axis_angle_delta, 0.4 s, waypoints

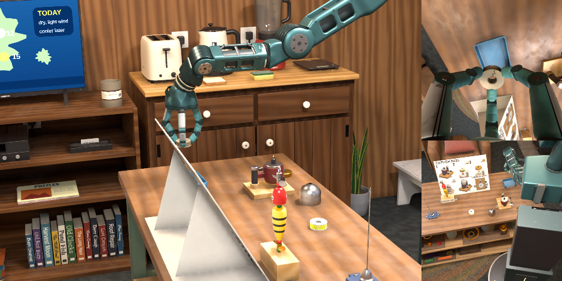R 670 161 145, 0 0 -100, -91 41 0, 36, tips 0 -26 152, 23 13 152, -23 13 152. Base. Camera 418 1998 697, 9 -95 -29, -100 -9 -3

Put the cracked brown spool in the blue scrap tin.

position: 0.0 0.0 -6.6; rotation: 0.19 0.97 -0.16 0.1; gripper: 2.1; thumb: 0.0 1.0 -0.4; index: -0.9 -0.8 -0.4; middle: 1.0 -0.7 -0.4
base: 0.0 0.0 0.0
